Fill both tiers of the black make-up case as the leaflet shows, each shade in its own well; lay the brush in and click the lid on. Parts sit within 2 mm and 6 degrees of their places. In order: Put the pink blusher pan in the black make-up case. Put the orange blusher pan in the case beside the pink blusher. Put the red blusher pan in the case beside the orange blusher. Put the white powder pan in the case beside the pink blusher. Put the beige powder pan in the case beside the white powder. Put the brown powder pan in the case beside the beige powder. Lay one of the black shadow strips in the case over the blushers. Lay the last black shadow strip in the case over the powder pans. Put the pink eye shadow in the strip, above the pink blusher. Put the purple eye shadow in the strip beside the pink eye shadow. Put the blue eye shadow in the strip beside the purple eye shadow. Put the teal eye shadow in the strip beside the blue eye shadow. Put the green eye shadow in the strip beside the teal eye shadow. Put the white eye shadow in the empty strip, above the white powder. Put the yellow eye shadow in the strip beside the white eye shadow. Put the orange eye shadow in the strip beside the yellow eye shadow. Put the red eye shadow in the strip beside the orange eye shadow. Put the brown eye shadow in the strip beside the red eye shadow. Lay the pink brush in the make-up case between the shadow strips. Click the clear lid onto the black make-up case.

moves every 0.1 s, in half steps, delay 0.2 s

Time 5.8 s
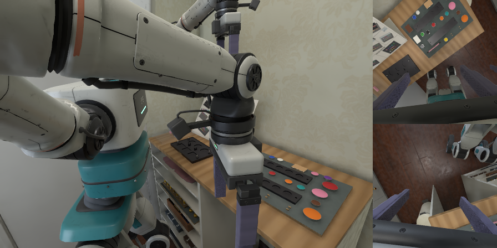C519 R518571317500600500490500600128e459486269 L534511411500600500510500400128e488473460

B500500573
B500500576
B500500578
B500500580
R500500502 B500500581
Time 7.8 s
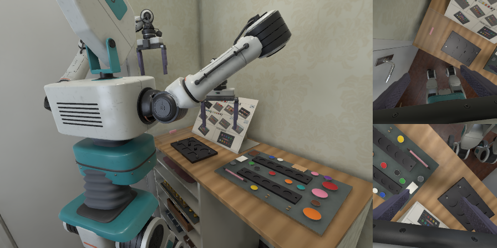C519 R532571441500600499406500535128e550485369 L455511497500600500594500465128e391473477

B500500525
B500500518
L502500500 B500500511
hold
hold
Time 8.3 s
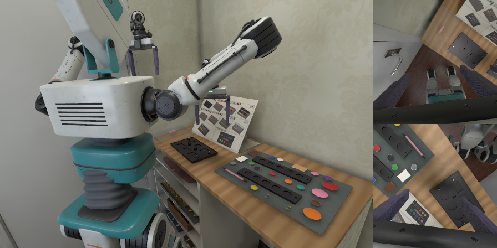C519 R527571451500600500403500526128e552486383 L445511499500600500597500474128e381473473

hold
hold
hold
R517504486500502500500
R536508469500506500460
R550514453500518500460
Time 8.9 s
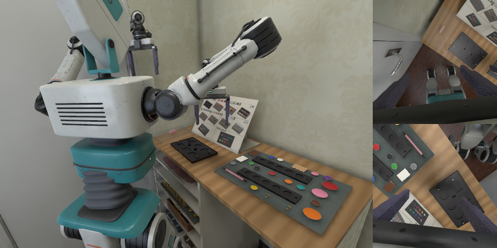C519 R527571452500600500403500525128e552486383 L444511500500600500597500475128e381473472

R562518442500528500460e510550423
R567520436498542500460e491522420
R568520434498556499460e470486429
R574520430497566497465e456464437
R579520427498576499500e451460444
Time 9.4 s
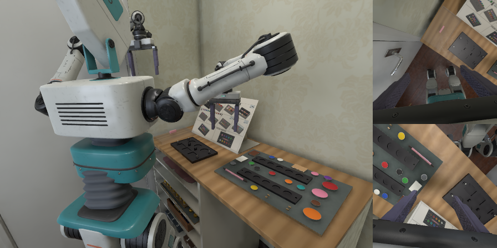C519 R541575439499600501411498546088e554497365 L444511499500600500597500475128e381473472

R582520424500582498500e452464456
R584522424500582498500e459470467
R582522424498580499500
R582522424498580499500
R582522424500582498500
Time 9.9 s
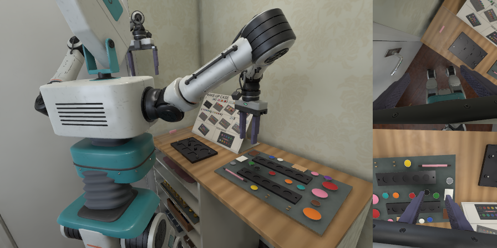C519 R560580421499600501457499590053e542488351 L444511499500600500597500475128e381474472

R582522424500582498500
R582520424500580498500
R582522424498580499500
R582526424498578499500
R582532424500570498500
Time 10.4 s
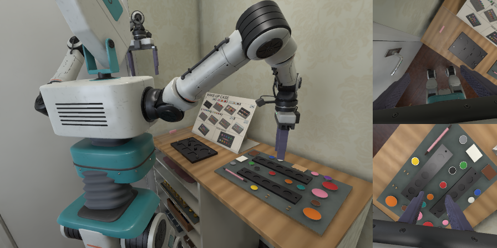C519 R585587397499600501541500591053e539486348 L444511499500600500597500475128e381474472

R576542430500558498500
R562558444500538498500
R544564462500518498500
R520556483
R503538497500500498500
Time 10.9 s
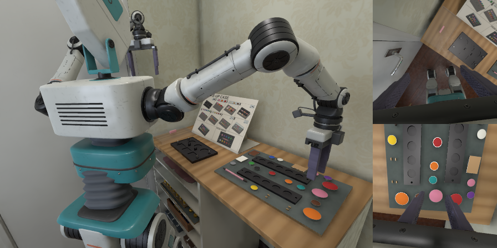C519 R605596379500600500585500553053e546494351 L444511499500600500597500475128e381474472

R500516502
hold
hold
R499518502
R499532502
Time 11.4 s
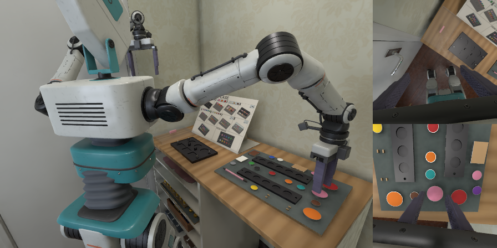C519 R609607375500600500587500549053e549499352 L444511500500600500597500475128e381474472

R499530502
R500520502500500500483
R500510502
R500504500
hold
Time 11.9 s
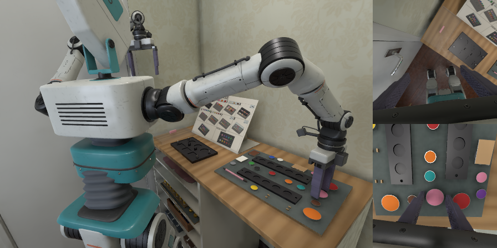C519 R609613375500600500587500549053e551502353 L444511499500600500597500475128e381474472

hold
hold
hold
Re498508490
Re497518480
Re496522476
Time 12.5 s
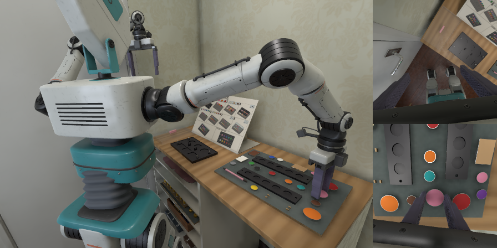C519 R609613375500600500587500549045e552502354 L444511500500600500597500475128e381474472

R500500500e494524475
Re494526477
Re494528477
Re495528479
Re495530481
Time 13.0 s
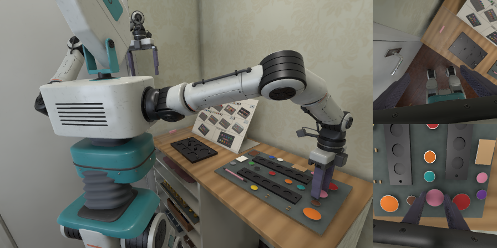C519 R609613375500600500587500549045e550508347 L444511500500600500597500475128e381474472

Re493528481
Re493532481
R500496500e494532483
R500476500e493512487
R495456505e491492490
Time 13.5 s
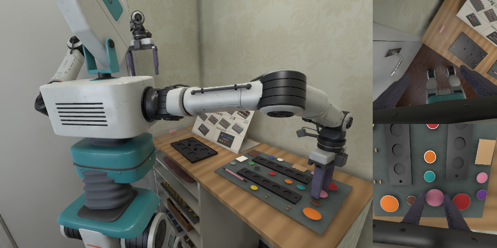C519 R609613375500600500587500549045e548516342 L444511500500600500597500475128e381473472

R474446527e486484487
R451448553
R434466574
R422484587
R418494592e509500510
